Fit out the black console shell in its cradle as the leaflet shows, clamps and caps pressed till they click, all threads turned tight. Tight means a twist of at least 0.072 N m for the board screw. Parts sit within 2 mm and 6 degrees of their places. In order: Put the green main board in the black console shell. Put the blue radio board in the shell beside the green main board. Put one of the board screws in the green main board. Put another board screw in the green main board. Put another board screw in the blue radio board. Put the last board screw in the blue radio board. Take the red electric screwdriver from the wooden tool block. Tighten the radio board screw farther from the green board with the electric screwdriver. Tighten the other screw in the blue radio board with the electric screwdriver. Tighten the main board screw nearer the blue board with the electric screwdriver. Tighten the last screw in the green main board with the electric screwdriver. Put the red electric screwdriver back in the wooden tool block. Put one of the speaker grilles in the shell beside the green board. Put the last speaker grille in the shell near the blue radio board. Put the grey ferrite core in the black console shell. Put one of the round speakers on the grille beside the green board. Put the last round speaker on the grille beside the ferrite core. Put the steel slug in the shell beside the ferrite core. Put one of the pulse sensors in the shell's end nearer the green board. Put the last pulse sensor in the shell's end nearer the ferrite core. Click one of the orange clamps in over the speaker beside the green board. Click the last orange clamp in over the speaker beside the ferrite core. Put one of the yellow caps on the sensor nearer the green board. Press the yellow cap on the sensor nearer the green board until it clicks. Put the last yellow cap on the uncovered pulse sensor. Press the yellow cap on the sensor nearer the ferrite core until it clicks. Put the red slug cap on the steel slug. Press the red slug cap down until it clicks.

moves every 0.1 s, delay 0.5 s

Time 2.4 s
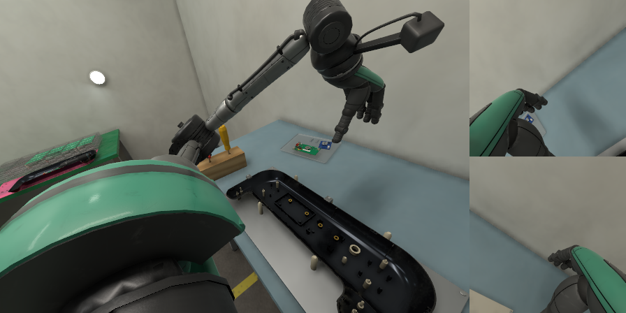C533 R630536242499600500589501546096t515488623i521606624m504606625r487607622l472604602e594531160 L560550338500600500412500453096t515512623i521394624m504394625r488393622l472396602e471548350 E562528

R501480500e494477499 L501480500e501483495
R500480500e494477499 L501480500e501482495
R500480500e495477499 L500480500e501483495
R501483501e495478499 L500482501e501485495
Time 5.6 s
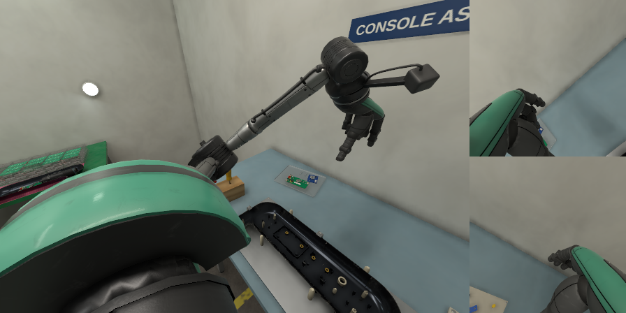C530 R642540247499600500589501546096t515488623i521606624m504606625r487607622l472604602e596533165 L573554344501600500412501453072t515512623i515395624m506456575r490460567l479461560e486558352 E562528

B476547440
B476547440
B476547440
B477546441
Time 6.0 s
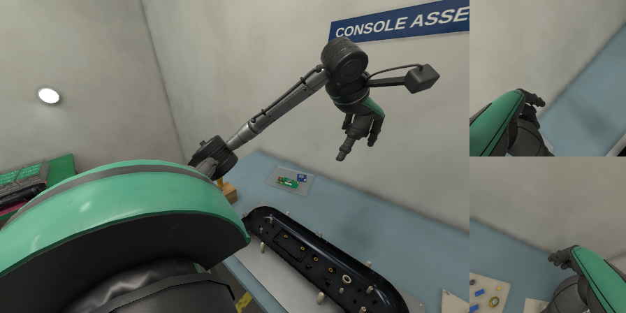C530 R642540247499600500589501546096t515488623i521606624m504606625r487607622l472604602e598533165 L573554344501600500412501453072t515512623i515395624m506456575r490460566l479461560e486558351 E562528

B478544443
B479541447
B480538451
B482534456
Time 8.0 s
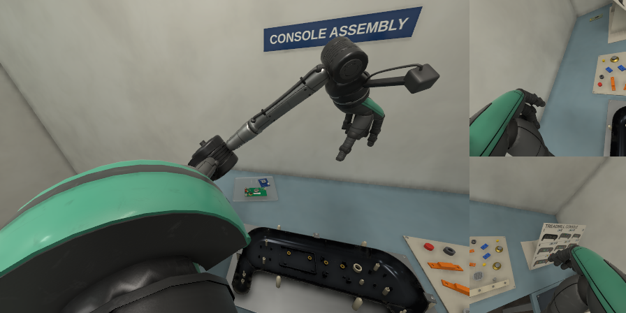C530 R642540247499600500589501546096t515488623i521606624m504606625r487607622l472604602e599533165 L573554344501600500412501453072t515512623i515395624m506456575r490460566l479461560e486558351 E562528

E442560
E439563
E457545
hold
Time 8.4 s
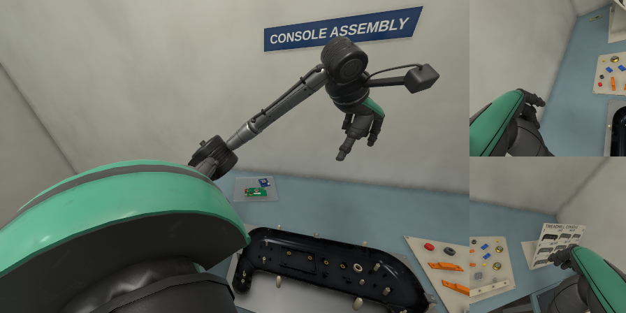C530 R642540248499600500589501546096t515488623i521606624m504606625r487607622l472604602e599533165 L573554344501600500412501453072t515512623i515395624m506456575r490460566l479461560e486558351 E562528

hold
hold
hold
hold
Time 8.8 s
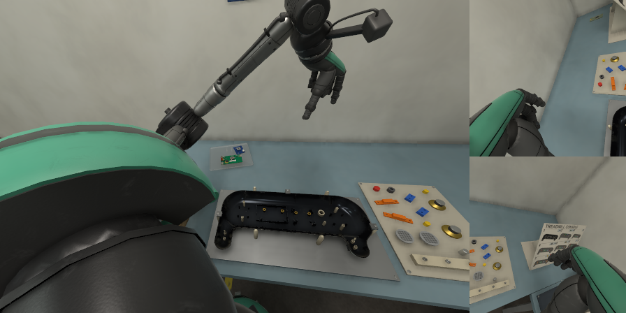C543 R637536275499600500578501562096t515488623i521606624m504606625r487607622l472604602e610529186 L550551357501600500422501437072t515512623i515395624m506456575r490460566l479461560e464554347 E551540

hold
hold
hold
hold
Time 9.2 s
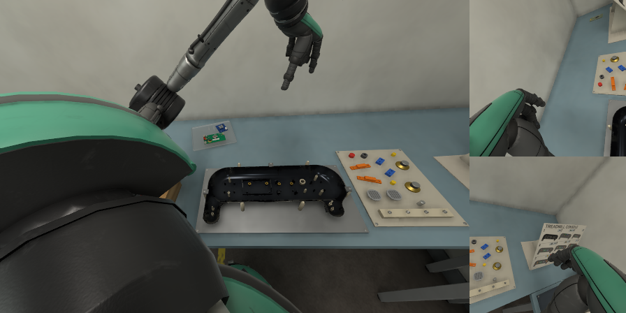C548 R633535286499600500573501568096t515488623i521606624m504606625r487607622l472604602e613528195 L541549361501600500427501431072t515512623i515395624m506456575r490460566l479461560e455553344 E547544

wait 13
L488510507500504500500t500497501i500508502
L476522515500508500500t500492502i500514502
L467530520499511500500t500489501i500516497
L463532521499512500500t500488501i500512494
L464531520500512499500t500491498i500510487e443469478
L468529518500511499500t500491493i501511485e447441476
L468529519500511500500t500489487i501511489e461425475
L465531522500512500500t500489484i501510495
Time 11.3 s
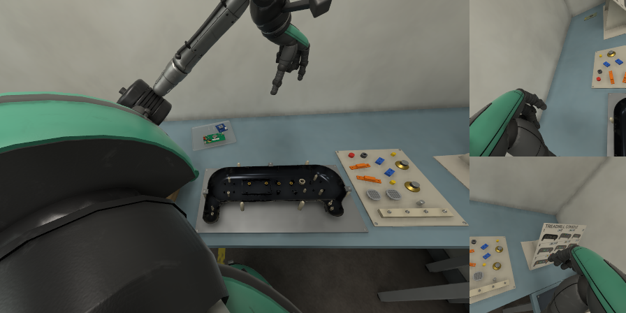C548 R633535286499600500573501568096t515488623i521606624m504606625r487607622l472604602e613528195 L534556365500600500422500437061t515507624i515405626m506456575r490460566l479461560e446554342 E547544

L461532525500512499500t500489488i500502499
L460534525500511499500t501489493i500504499
L461534524500512499500t500498500i501504499m500500499r500500499
L462534523500513500500t501491498i502513496m500500497r500500497l500500498
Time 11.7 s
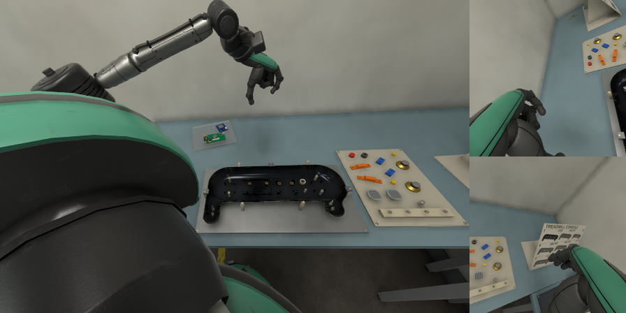C548 R633535286499600500573501568096t515488623i521606624m504606625r487607622l472604602e614528195 L518571374500600500411500455036t516491619i516423609m506456575r490460566l479461560e419532330 E547544

L463534522500513500500t500498499i500501500m501500500r500501500l500501500
L463534522500513501500m500500501r500500501l500500501
L463534522500513501500t500501500i499497502r500500501l500500501
L463535522500513500500i500498501
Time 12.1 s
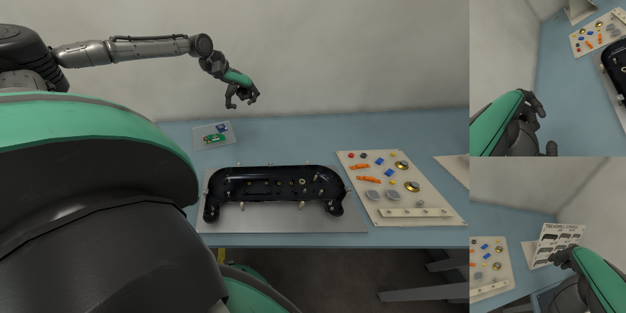C548 R633535286499600500573501568096t515488623i521606624m504606625r487607622l472604602e613528195 L503584384501600500405501469022t516480607i517428608m506456575r490460566l479461560e416523326 E547544

L468538519501512500500
L475544515501509501500
L485542509500506501500
L494534503
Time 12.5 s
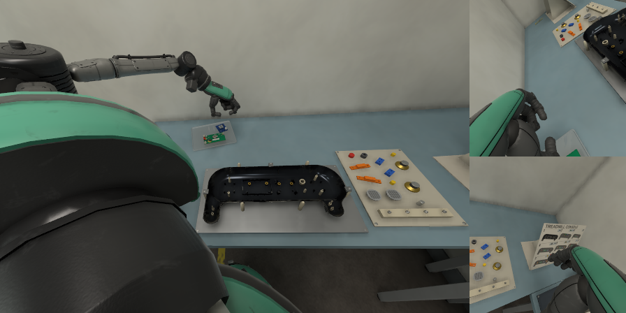C548 R633535286499600500573501568096t515488623i521606624m504606625r487607622l472604602e613528195 L485601395501600499400501491018t516477606i517431607m506456574r490460566l479461560e417531329 E547544

L499521500
L500508500
L500501500
hold
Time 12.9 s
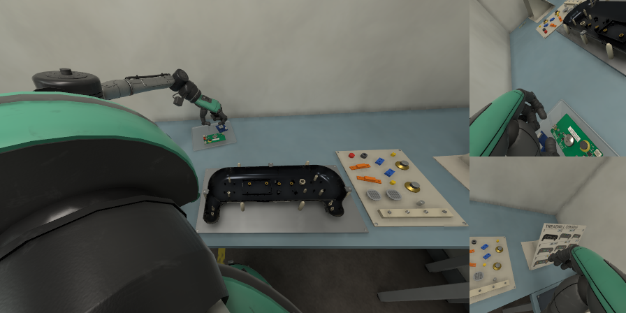C548 R633535286500600500573500568096t515488623i521606624m504606625r487607622l472604602e614528195 L474617402501600499400501504018t516477606i517431608m506456574r490460566l478461559e421541332 E547544

hold
L499503499501500500500
L498509497
L498513497501500500500
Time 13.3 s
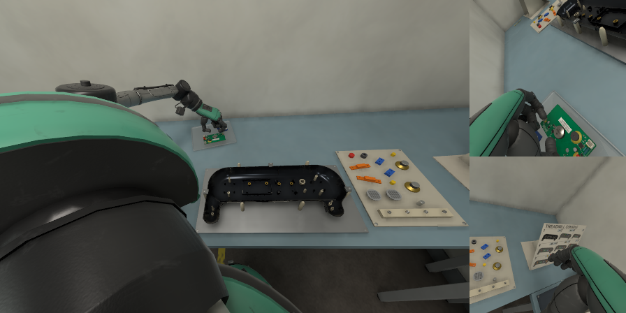C548 R633535286499600500573501568096t515488623i521606624m504606625r487607622l472604602e613528195 L473624402501600499400501505018t516477606i517430608m506456574r490460566l478461559e425547333 E547544

L499514498
L500510499
hold
hold
Lt501499500
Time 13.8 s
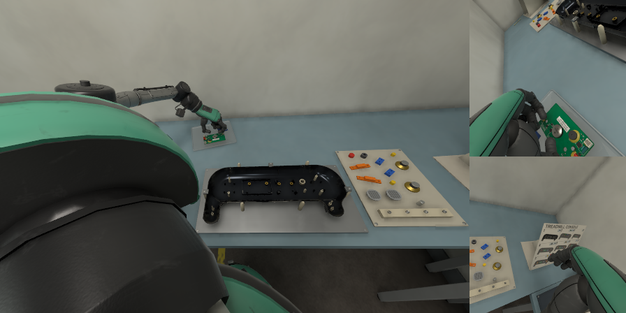C548 R633535286499600500573501568096t515488623i521606624m504606625r487607622l472604602e613528195 L473626402500600500400500505018t516477606i517430608m506456574r490460566l478461559e424547333 E547544

hold
Lt501497500i500503500
Lt500495500i500505500
Lt500495500
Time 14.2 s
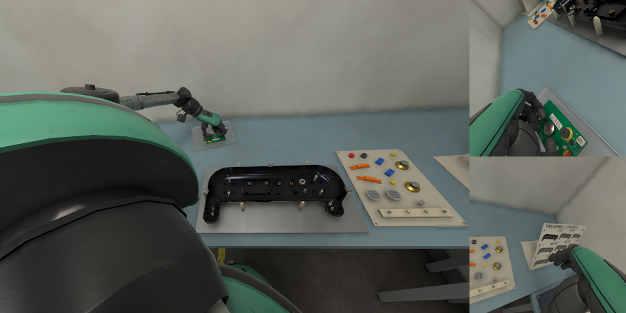C548 R633535286499600500573501568096t515488623i521606624m504606625r487607622l472604602e613528195 L473630401500600501400500505018t516477606i517430608m506456574r490460566l478461559e425549333 E547544

Li500505500
Li501505500
Lt501499500i501505500
Lt501498500i501505500
Lt500497500i500505500
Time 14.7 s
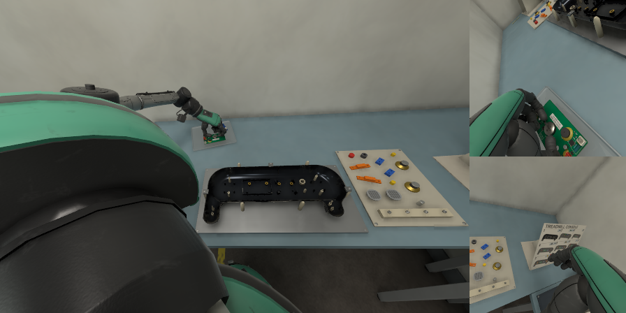C548 R633535286499600500573501568096t515488623i521606624m504606625r487607622l472604602e613528195 L473630401500600501400500505013t517473606i517434608m506456574r490460566l478461559e425549333 E547544

Lt500500499i500501499
Lt500497498i500504497m500500499r500500499l501500499
Lt500494497i501506496m500500497r500500497l501500497
Lt501492497i502508496
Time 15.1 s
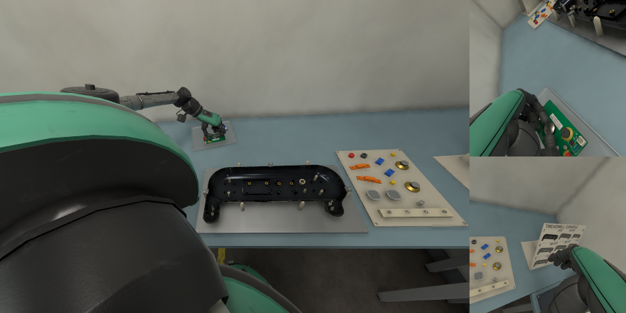C548 R633535286499600500573501568096t515488623i521606624m504606625r487607622l472604602e613528195 L473630401501600501400501505007t518471607i518439608m506456574r490460566l478461559e425549333 E547544

Lm500500497r500500497
Lm500500497r500500497l501500498
Lm500500497l501499498
L500498500m500500497r500500497l500499498
L500496500m500500497r500500497l500500498
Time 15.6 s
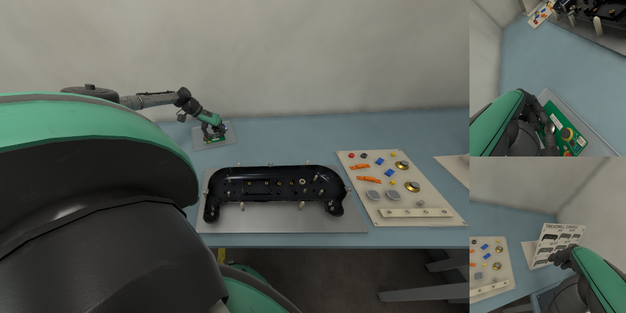C548 R633535286499600500573501568096t515488623i521606624m504606625r487607622l472604602e614528195 L473630401500600501400500505007t518470607i518439608m506456573r490460565l479461558e425549333 E547544

L500493500
L500489500m500500497r500499497l500499498
L500478500
L501466498m500500497l500499498
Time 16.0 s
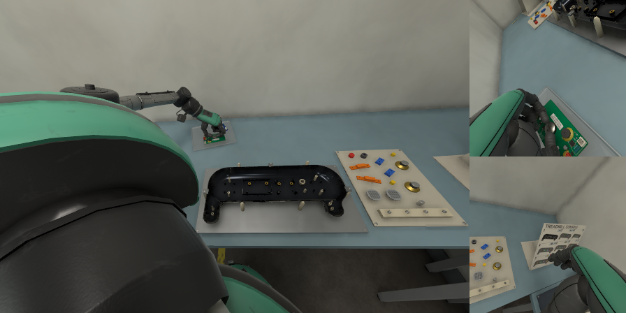C548 R633535286499600500573501568096t515488623i521606624m504606625r487607622l472604602e613528195 L473630401500600501400500505007t518469607i519439608m506456569r490460561l479461555e425549333 E547544

L506460489500501500500
L513462479500502500500m500499498r500499499l500499499
L521476468499503500500
L526490459499504500500
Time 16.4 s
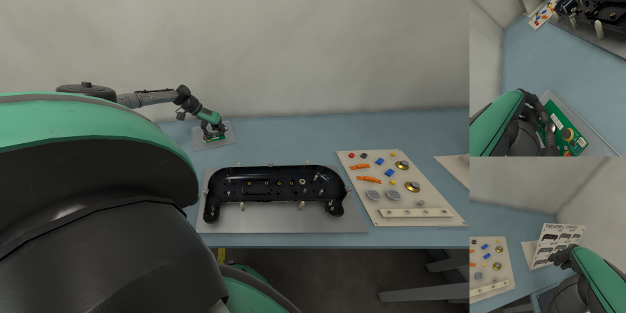C548 R633535286499600500573501568096t515488623i521606624m504606625r487607622l472604602e613528195 L473628401500600501400500505007t518469607i519439608m506456566r490460558l479460553e424548333 E547544

L528498456499504500500r499498499
L528500456499505499500
L528500456499505499500
L528500456500505500500
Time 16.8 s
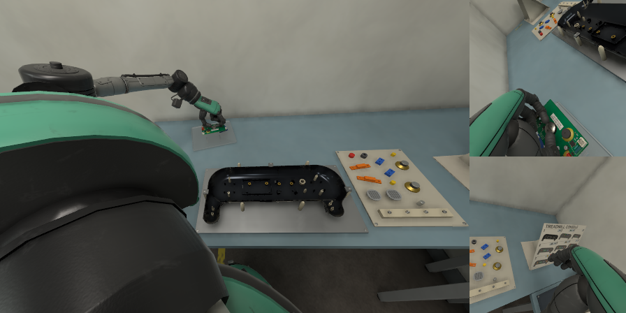C548 R633535286499600500573501568096t515488623i521606624m504606625r487607622l472604602e614528195 L477611395500600501400500507007t518469607i519439608m506456563r490459556l478459551e418533329 E547544

L528499456500505500500
L529499455499504499500
L529500456499504499500
L528500456500505500500
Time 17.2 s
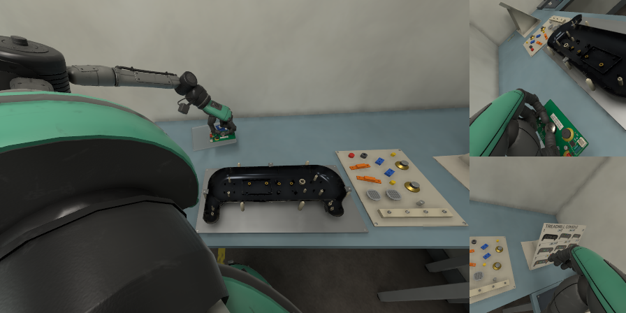C548 R633535286499600500573501568096t515488623i521606624m504606625r487607622l472604602e613528195 L488610378500600501401500513007t518469607i519439608m506455562r490457556l478458551e415526327 E547544

L528501456500505500500
L527506459499504499500
L521521468499504499500
L514533478
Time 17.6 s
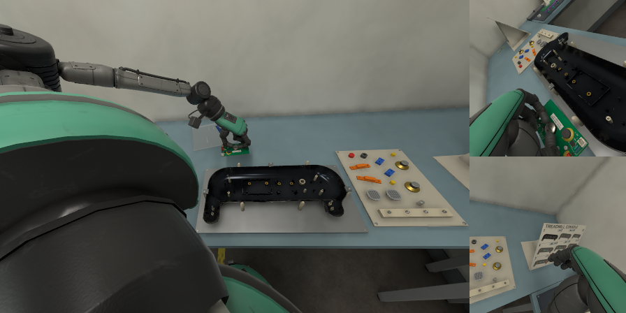C548 R633535286499600500573501568096t515488623i521606624m504606625r487607622l472604602e613528195 L501610356500600500402500520007t518469607i519439608m506455562r490457556l478458551e415523326 E547544

L507533489500501500500
L502525497
L499513500
hold
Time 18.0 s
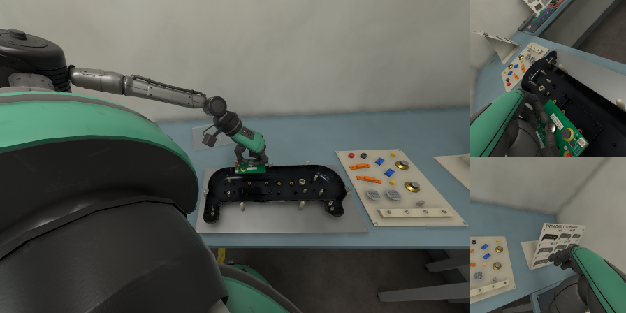C548 R633535286500600500573501568096t515488623i521606624m504606625r487607622l472604602e613528195 L512611340500600500403500526007t518469607i519439608m506455562r490457556l478458551e417526328 E547544

hold
hold
L501505501500499502500
L502509503499498503500
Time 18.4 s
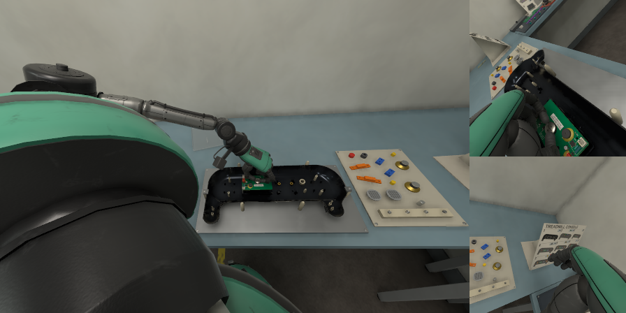C548 R633535286499600500573501568096t515488623i521606624m504606625r487607622l472604602e613528195 L516624334500600500404500529007t518470607i519439608m506455562r490457556l478458551e419539331 E547544

L502506502
L501501501500499501500
hold
hold
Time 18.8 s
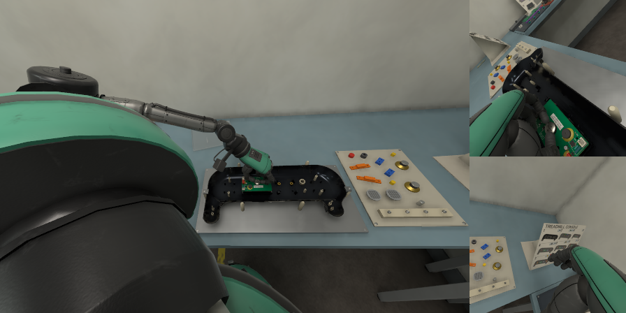C548 R633535286499600500573501568096t515488623i521606624m504606625r487607622l472604602e613528195 L516625334500600500404500528007t518470607i519439608m506455562r490457556l478458551e419539331 E547544

hold
hold
L499502499500501500500
L499504499
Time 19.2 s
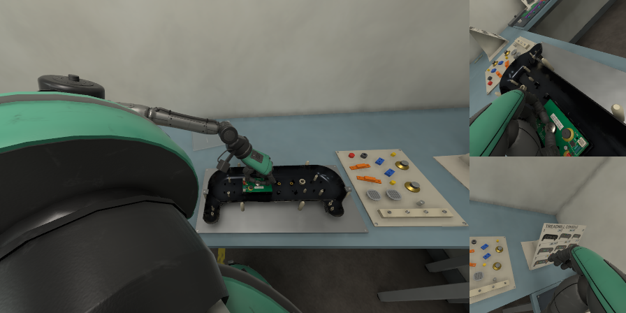C548 R633535286499600500573501568096t515488623i521606624m504606625r487607622l472604602e613528195 L516628335497600499404498526007t518470607i519439608m506455562r490457556l478458551e420543331 E547544

L499505499
L500505500
L500503500
hold
hold
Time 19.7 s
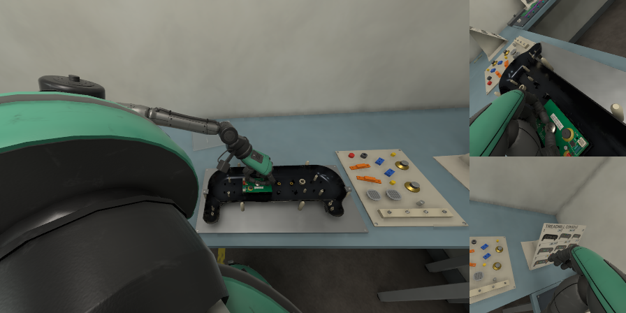C548 R633535286499600500573501568096t515488623i521606624m504606625r487607622l472604602e613528195 L516628335497600499404497527007t518470607i519439608m506455562r490457556l478458551e420543331 E547544

Lt500495497i500506497
Lt500498499i500502499
Lt500501500i500499500
Lt500502500
Lt500503500i500498500
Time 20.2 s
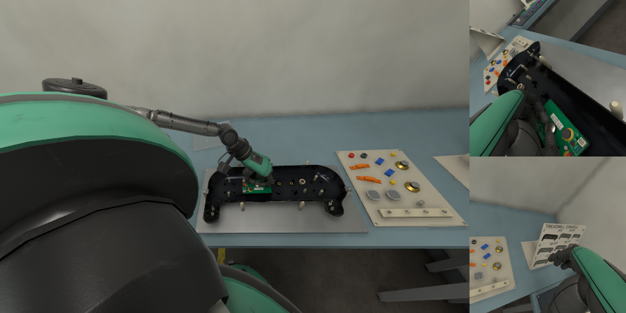C548 R633535286499600500573501568096t515488623i521606624m504606625r487607622l472604602e613528195 L516630335497600499404498527007t518469607i519439608m506455562r490457556l478458551e420545331 E547544

Lt500503500i500497500
Lt500504500i500494500m500500502r500501501l500501501
Lt500502500i499495500m500501506r500501502l500500503
Lm500501509r500502506l500501504
Lm500501508r500501504l501503504
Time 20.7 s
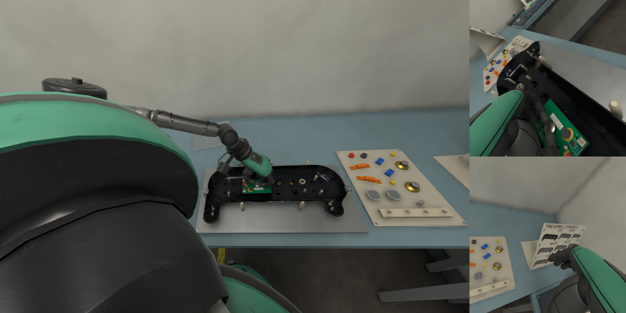C548 R633535286499600500573501568096t515488623i521606624m504606625r487607622l472604602e613528195 L516630335497600499404497527008t518470607i519438608m506455562r490457556l478458551e420545331 E547544

Lt499499499m500500506r501503504l501502505
L500498500r500502504l500500503
L500497500l500499503
L500495500r500500502l500500502
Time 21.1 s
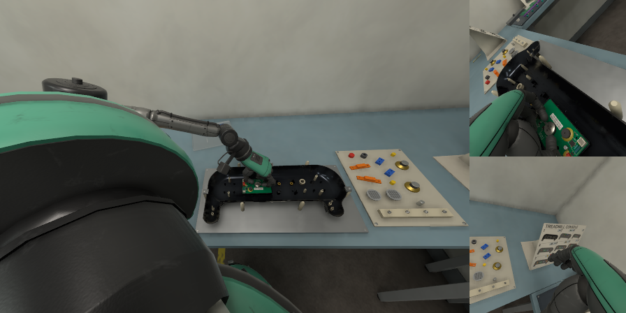C548 R633535286499600500573501568096t515488623i521606624m504606625r487607622l472604602e613528195 L516630335497600499404497527015t518474607i518432608m506456566r490458557l478459553e420545331 E547544

L500491500r500499501
L500478500r500499501
L499466502500499499500r500499501l501500500
L496462509500493499500r500499501
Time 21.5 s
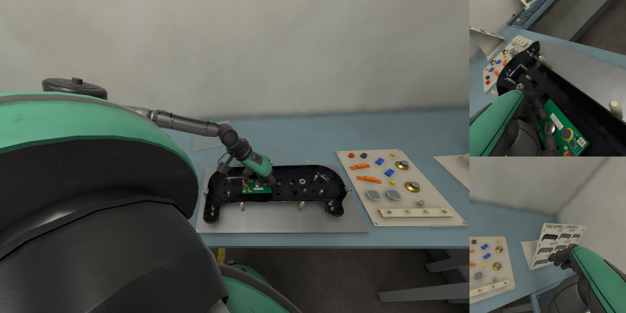C548 R633535286499600500573501568096t515488623i521606624m504606625r487607622l472604602e613528195 L516630335497600499404498527014t517474606i518432608m506456573r490461562l478461557e420544331 E547544

L492465517500487500500
L490477522500483500500r500500501
L489489524500482500500
L489497525500481500500
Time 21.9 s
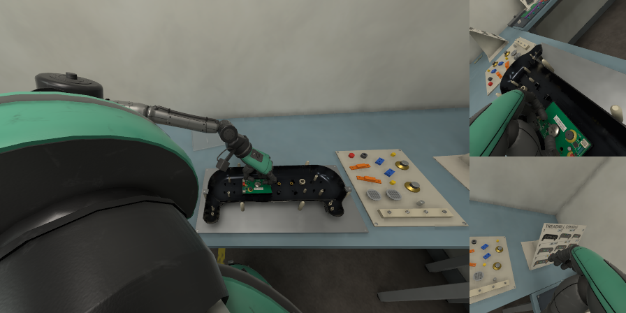C548 R633535286499600500573501568096t515488623i521606624m504606625r487607622l472604602e613528195 L516622335497600499404498527014t517473606i518432608m506456574r490460565l478461559e419537331 E547544

L489499526500481500500
L488500525500481500500
L488500525501481500500
L488500525501481500500
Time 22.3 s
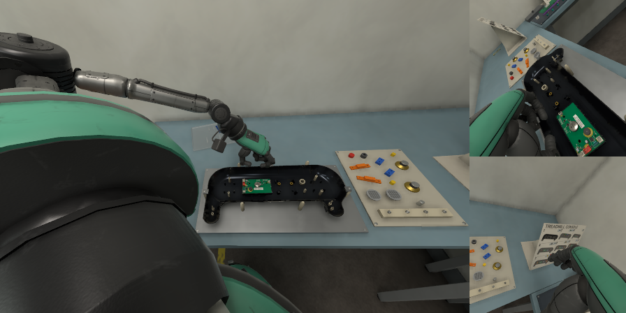C548 R633535286499600500573501568096t515488623i521606624m504606625r487607622l472604602e613528195 L513611341498600499401498510014t517473606i518432608m506456574r490460566l479460559e417525328 E547544

L489500525500481500500
L489500525500481500500
L488500525501481501500
L488499525501480501500
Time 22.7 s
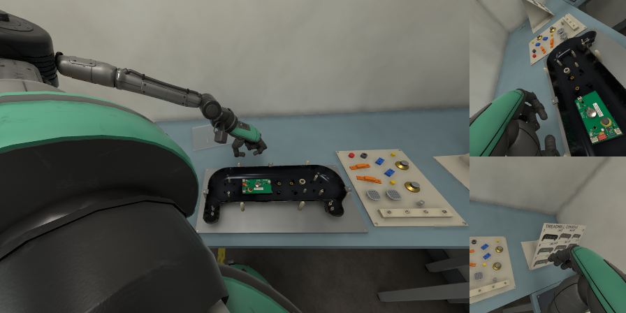C548 R633535286499600500573501568096t515488623i521606624m504606625r487607622l472604602e613528195 L508610353499600498402498478014t517473606i518432608m506456574r490460566l479460559e417516326 E547544

L489499525501480500500
L489500525501481500500
L489500525500481500500
L489500525500481500500
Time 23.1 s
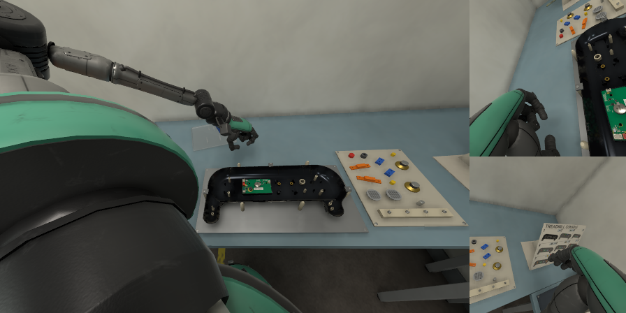C548 R633535286499600500573501568096t515488623i521606624m504606625r487607622l472604602e613528195 L503610363499600498411499455014t517473606i518432608m506456574r490460566l479460559e418514325 E547544

L489500524501481500500
L489499525501481500500
L489499525500481500500
L489500525501481500500
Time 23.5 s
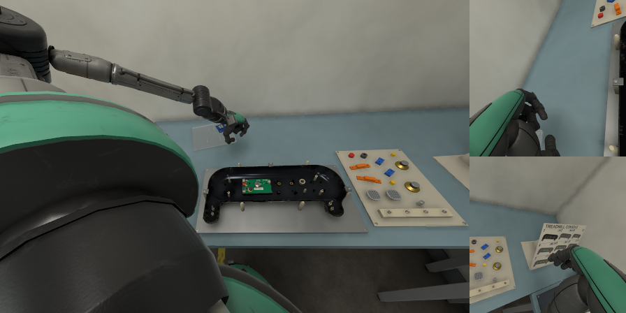C548 R633535286499600500573501568096t515488623i521606624m504606625r487607622l472604602e614528195 L498610374499600499428499431014t517473606i518432608m506456574r490460566l479460559e417517325 E547544

L489500525501481500500
L489500524500481500500
L489499524500481501500
L489500525501481501500
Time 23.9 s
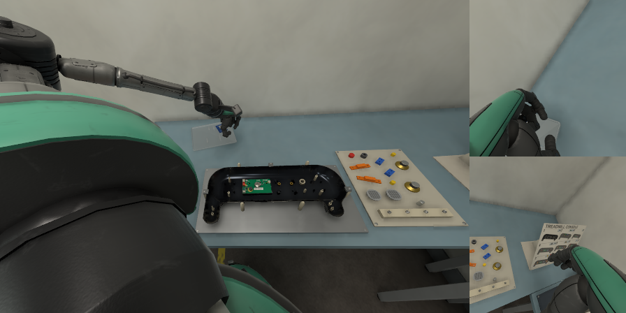C548 R633535286499600500573501568096t515488623i521606624m504606625r487607622l472604602e613528195 L494610385500600499451499413014t517473606i518432608m506456574r490460566l479460559e416521326 E547544

L489500525501481500500
L489500524501481500500
L489500525501481501500
L490501525501481501500
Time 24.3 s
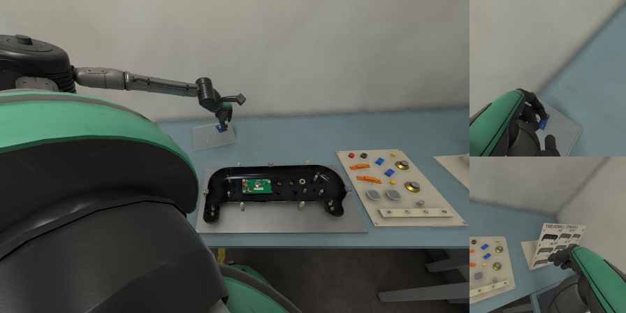C548 R633535286499600500573501568096t515488623i521606624m504606625r487607622l472604602e613528195 L489610396501600499478499402014t517473606i518432608m506456574r490460566l479460559e417528328 E547544

L490504524501482500500
L490516523501483500500
L492528519500485500500
L496532510500492501500
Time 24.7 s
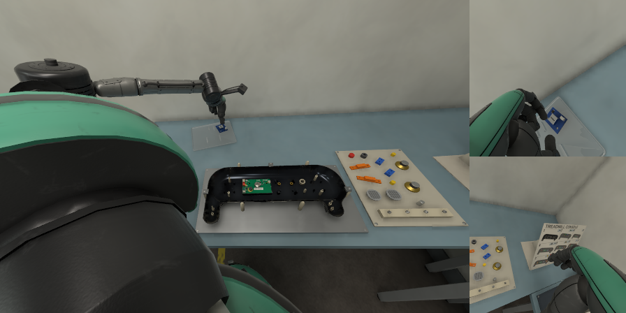C548 R633535286499600500573501568096t515488623i521606624m504606625r487607622l472604602e613528195 L484610407501600500507499400014t517473606i518432608m506456574r490460566l479460559e420538331 E547544

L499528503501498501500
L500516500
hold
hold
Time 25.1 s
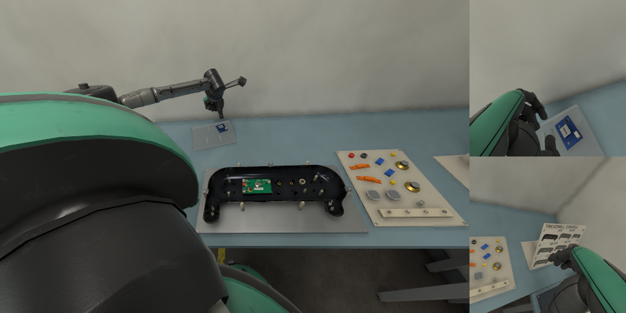C548 R633535286500600500573500568096t515488623i521606624m504606625r487607622l472604602e613528195 L479613418501600500534500406014t517473606i518432608m506456574r490460566l479460559e427551334 E547544

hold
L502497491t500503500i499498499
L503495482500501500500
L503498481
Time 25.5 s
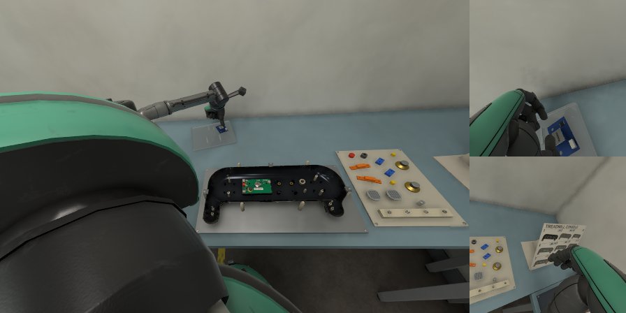C548 R633535286499600500573501568096t515488623i521606624m504606625r487607622l472604602e613528195 L478624421501600500541500409014t517473606i518432608m506456574r490460566l479460559e432559335 E547544

L503502485500501500500i500499500
L502503492
hold
hold
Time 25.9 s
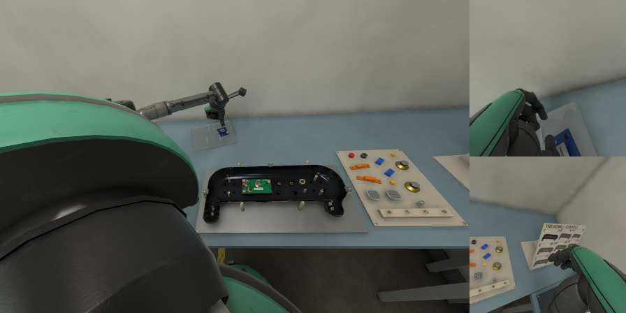C548 R633535286499600500573501568096t515488623i521606624m504606625r487607622l472604602e613528195 L478624419501600501541500409015t517474606i518432608m506456574r490460566l479460559e431558334 E547544

hold
L501505499
L501511499500500501500
L500514500
